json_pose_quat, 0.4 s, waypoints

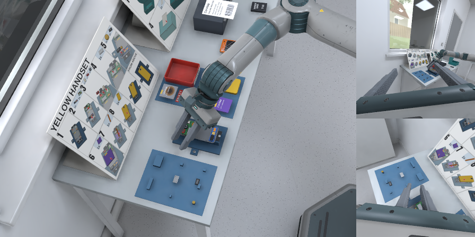R 724 -32 80, 37 46 -81, 78 -63 0, 31. L 472 464 287, 72 -69 -7, -65 -71 27, 128. Base. Camera 444 546 1407, 20 -43 -88, -96 -26 -10
{"right": {"position": [0.724, -0.032, 0.080], "rotation": [0.132, -0.857, -0.412, -0.281], "gripper": 0.031}, "left": {"position": [0.472, 0.464, 0.287], "rotation": [0.339, 0.709, -0.179, 0.592], "gripper": 0.128}, "base": [0.000, 0.000, 0.000]}

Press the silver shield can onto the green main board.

{"right": {"position": [0.722, 0.032, 0.073], "rotation": [0.063, -0.930, -0.193, -0.307]}, "left": {"rotation": [0.338, 0.709, -0.179, 0.592]}}
